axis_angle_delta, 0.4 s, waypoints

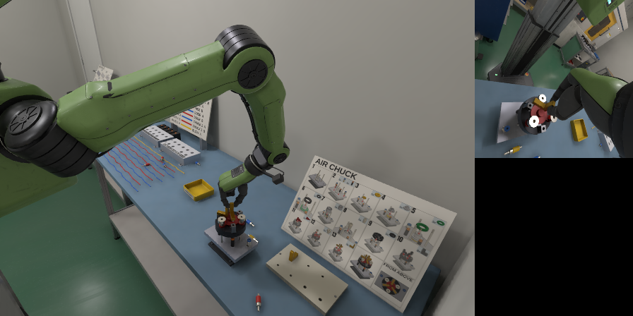R 414 -295 199, 13 13 -98, -65 76 1, 1, tips 14 34 124, 16 56 126, 6 45 63, -10 43 56. Base. Camera -98 -631 678, 75 47 -47, 54 -84 3

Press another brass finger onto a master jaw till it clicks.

position: 0.1 0.0 -1.3; rotation: -0.90 -0.04 0.44 0.1; gripper: 0.0; thumb: 0.2 1.1 -0.3; index: 0.2 -1.2 -0.4; middle: 0.0 0.0 0.0; ring: 0.0 0.0 0.0
